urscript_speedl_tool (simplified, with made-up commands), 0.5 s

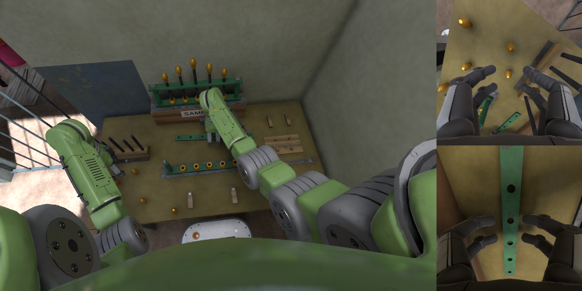R -22 825 450, 0 100 0, 7 0 -100, 40, tips 18 -28 130, 18 28 131, -18 28 131, -18 -28 131. L -390 716 248, 0 100 0, -57 0 82, 46, tips 18 31 147, 18 -31 147, -18 -30 147, -18 30 147. Base. Camera 844, 0 90 43, 100 0 0

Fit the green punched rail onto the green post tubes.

right: speedl(in_tool([0.010, 0.004, 0.034, 0.01, 0.02, 0.07]), a=5)
right: rq_move(173)
right: set_thumb([0.000, 0.000, 0.000])
right: set_index([0.000, 0.000, 0.000])
right: set_middle([0.000, 0.000, 0.000])
right: set_ring([0.000, 0.000, 0.000])
left: speedl(in_tool([0.000, 0.000, 0.000, 0.00, 0.00, 0.00]), a=5)
left: rq_move(163)
left: set_thumb([0.000, 0.000, 0.000])
left: set_index([0.000, 0.000, 0.000])
left: set_middle([0.000, 0.000, 0.000])
left: set_ring([0.000, 0.000, 0.000])
set_base([0.000, 0.000, 0.000])
